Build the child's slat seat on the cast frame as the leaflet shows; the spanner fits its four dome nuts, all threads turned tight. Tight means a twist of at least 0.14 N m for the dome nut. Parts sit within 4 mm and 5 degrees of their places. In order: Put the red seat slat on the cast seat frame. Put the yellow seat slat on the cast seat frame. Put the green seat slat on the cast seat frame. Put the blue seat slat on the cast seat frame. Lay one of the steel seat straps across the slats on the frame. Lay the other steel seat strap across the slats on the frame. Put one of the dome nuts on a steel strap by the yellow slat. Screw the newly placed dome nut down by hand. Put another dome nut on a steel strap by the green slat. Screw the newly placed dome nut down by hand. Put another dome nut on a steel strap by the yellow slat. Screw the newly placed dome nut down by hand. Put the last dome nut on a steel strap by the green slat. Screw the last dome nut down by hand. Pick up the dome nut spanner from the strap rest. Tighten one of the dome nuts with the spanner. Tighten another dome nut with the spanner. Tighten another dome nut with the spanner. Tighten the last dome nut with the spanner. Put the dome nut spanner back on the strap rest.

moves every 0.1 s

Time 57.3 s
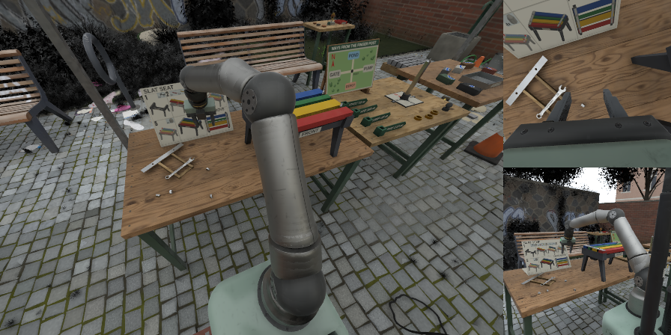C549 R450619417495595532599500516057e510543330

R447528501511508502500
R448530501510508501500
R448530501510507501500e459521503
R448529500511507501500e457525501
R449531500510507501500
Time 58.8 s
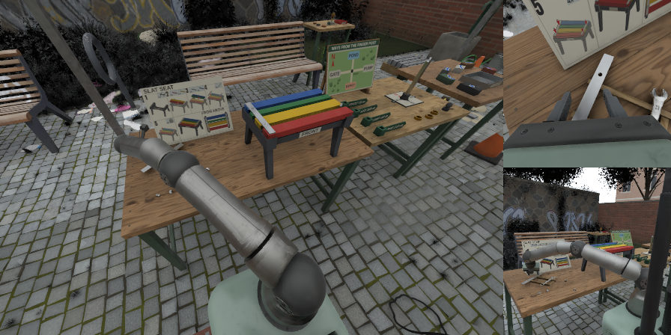C549 R390658417507577564599500489057e456590328

R501500501
hold
hold
R500500501
hold
hold
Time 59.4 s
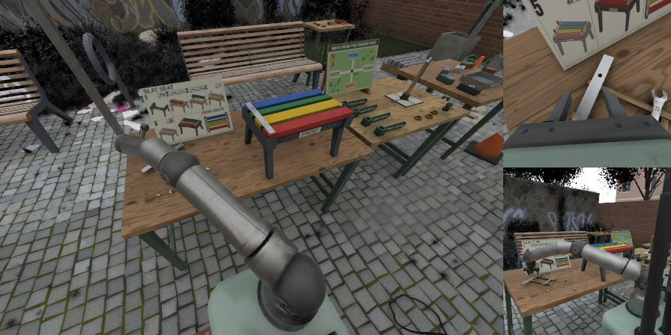C549 R390658417507577564599500489057e456590328

R501500500
hold
R500500500
R500505500
R500510500
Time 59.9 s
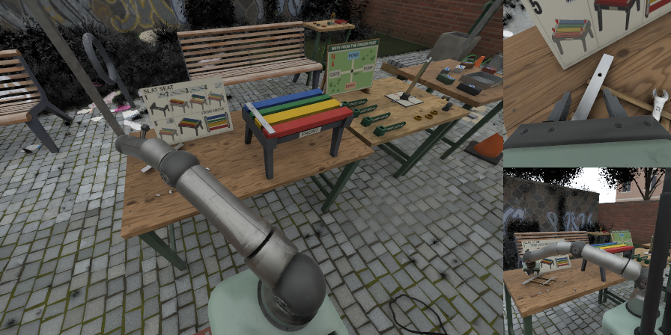C549 R390659417507577564599500489057e456590328

R500513501
R500513501
R500510500500501501500
R500507500
R500504500500500500500
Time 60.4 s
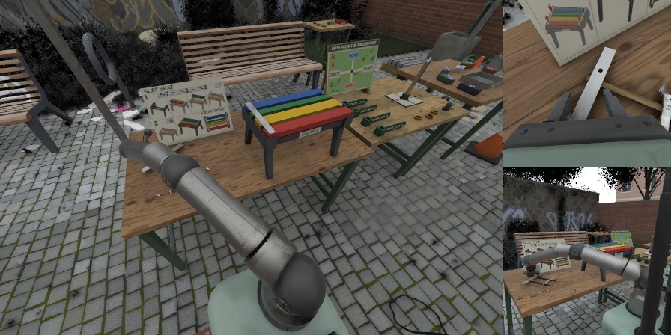C549 R390665417507577564599500489057e456593328

hold
hold
R500500499500500500460
R500500500500500500460
R500500500500500500460
R500501500500500500468
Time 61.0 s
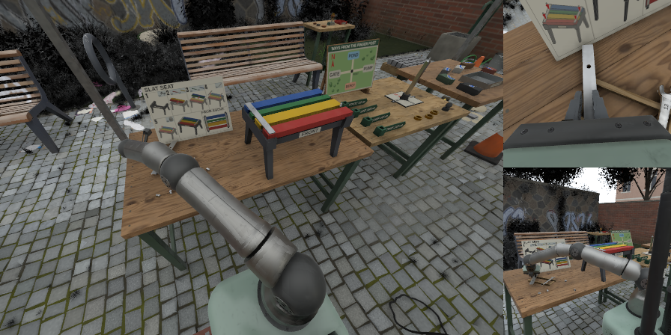C549 R390664417507576564599500489017e455593328

hold
R500505500
hold
hold
R500501500
R500498500499500500540
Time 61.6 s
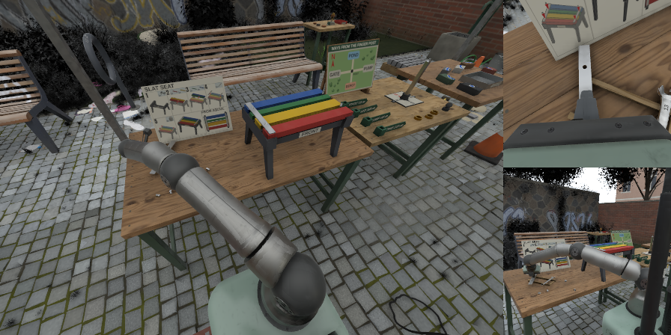C549 R390664417507576564599500489000e456593328

R500497500499500500540
R499495501500499500540
R495489508501493500518
R490483516501485500500
R487482524501475500500
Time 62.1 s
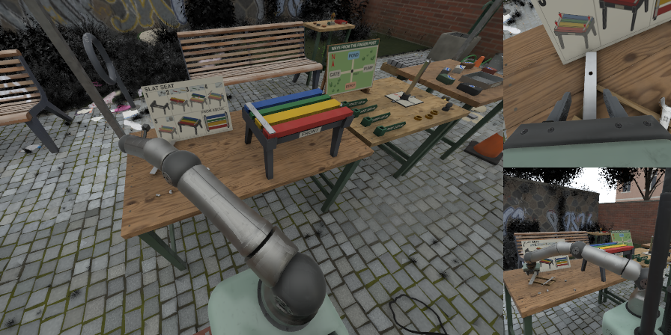C549 R388659421500576565600500500058e458591330

R486486528501467500522
R490491530501465501500
R494497529501465501500
R503509518501466501500
R510518505502469502500
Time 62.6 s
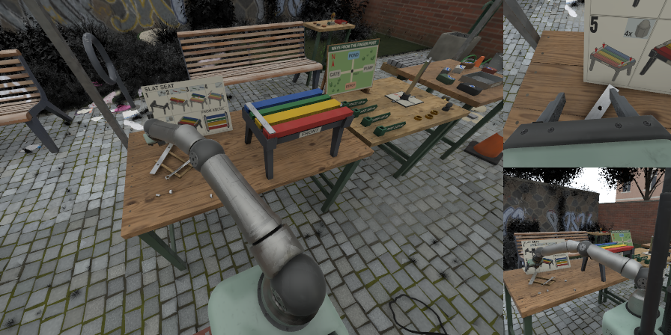C549 R384656435461575553581500559080e473593344

R510518495501476502500
R507514491500484501500e528503517
R504508493500492501500e517502510
hold
hold
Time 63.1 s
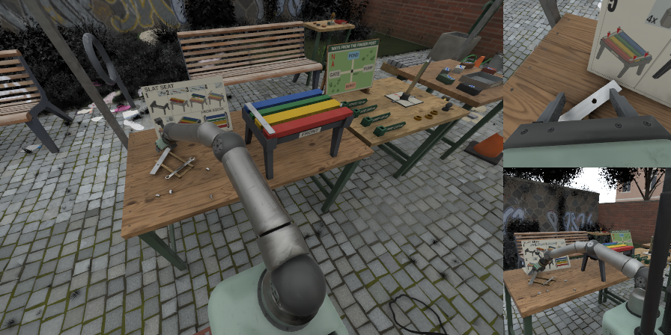C549 R388662432447573542563500578080e486593352

R500500500500500500500
R500499500500501500500
R500494498500509500500
R500489495501517500500
R499488490501525500500
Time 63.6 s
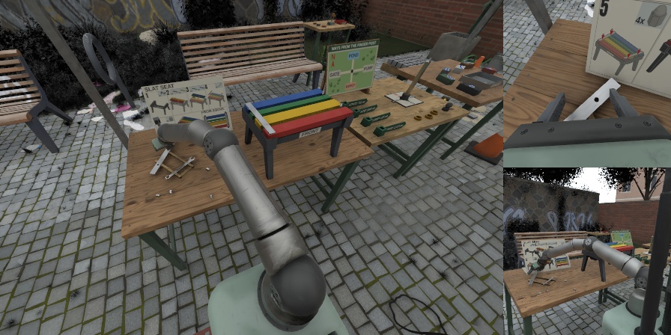C549 R388659431455573552575500566080e481587348

R501491488501531500500
R501493486502533501500
R502495486502534501462
R501500484502534500500
R500505483502531499500
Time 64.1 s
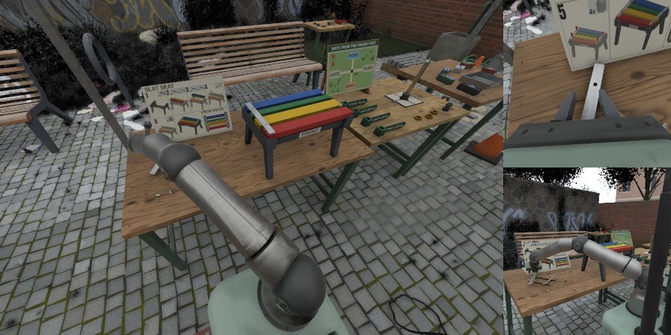C549 R388657424488571570599501516042e458583327

R501509487501524499500
R502510493501516500500
R501507497501508500500
R500503498500503499500
hold
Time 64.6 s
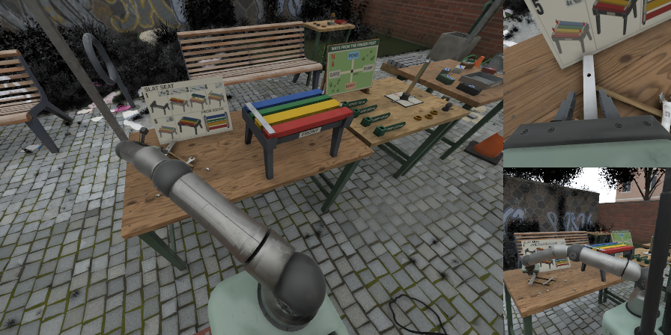C549 R389660420508570571599500489042e452594324

hold
R501506499500501500500
R502512498500502500500
R502513497500502500500
R502508498500502500500
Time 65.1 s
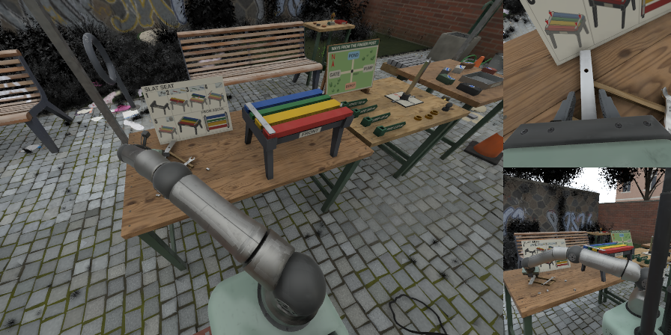C549 R389664419510570571599500487042e451596323

R501505499
hold
hold
R500500500500500500460
R500500500500500500460
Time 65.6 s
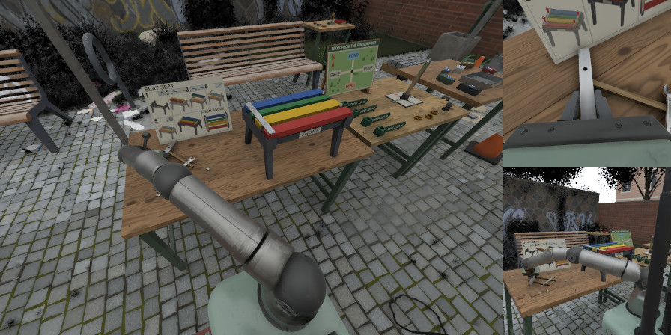C549 R390665419510570571599500486027e451597323

R500500500500500500473
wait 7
R500500499
hold
hold
hold
R502485500e505487502
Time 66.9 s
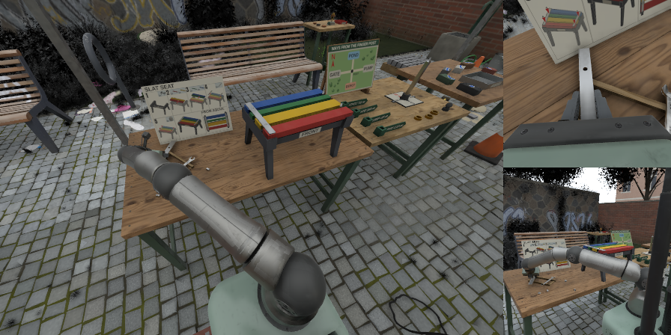C549 R390665419510570571599500486025e451597323

R506469501
R518455503
R528452504
R538451506
R544457508
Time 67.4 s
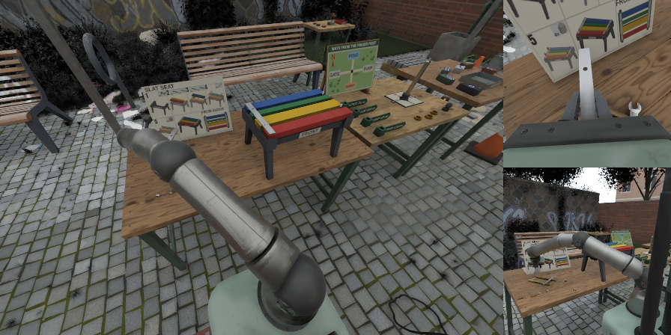C549 R399646420510570571599500486025e459574322

R548462509
R549464508
R551466509
R552468509
R553470509
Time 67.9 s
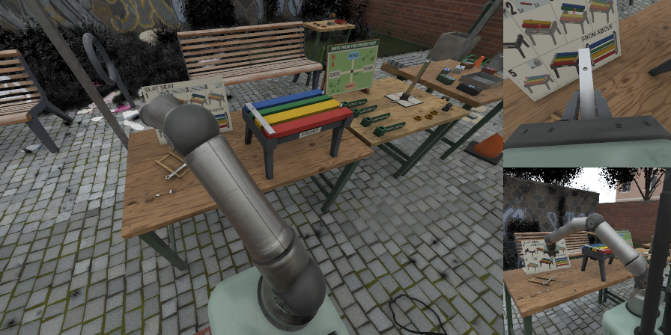C549 R429625425510570571599500486025e477551318

R553472509e535473495
R554474510e535476495
R555475510e534479494
R555475509
R556476509
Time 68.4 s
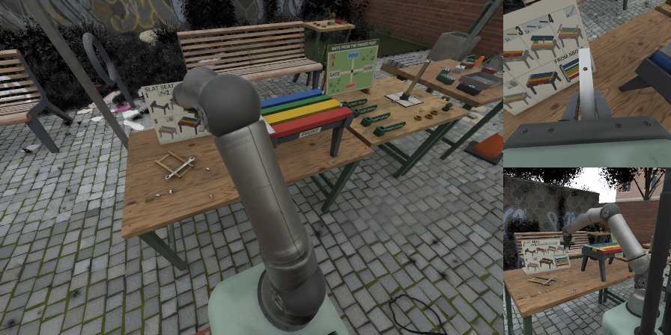C549 R459610430510570571599500486025e496538315

R556477510500499500500
R556479510500498500500
R556480510501497500500
R556481510501495500500
R556482510500494500500
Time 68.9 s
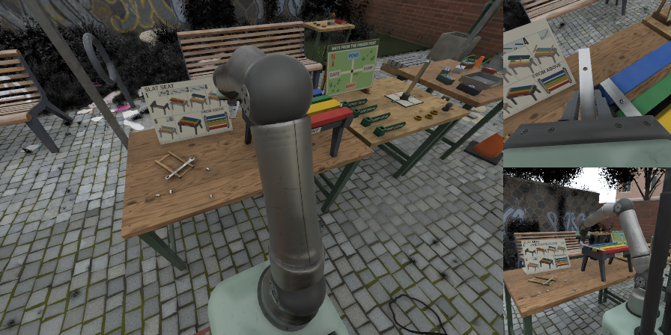C549 R490599436506569572600500491025e513531312

R557482510500493500500
R557483510500492500500
R557484510500492500500
R557486511500492499500
R558487511500491499500
